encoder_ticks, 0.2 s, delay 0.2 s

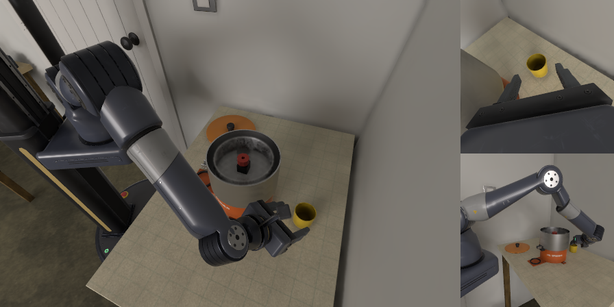R joints 48 73 53 65 63 63, 617 -343 90, 70 44 -57, 53 -85 0, 74. Torso joints 524. Camera 493 -596 621, -2 67 -74, 100 -4 -6
2590,2874,2649,2789,2768,2770,74,524

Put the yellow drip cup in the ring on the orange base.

2592,2895,2636,2797,2772,2750,74,524
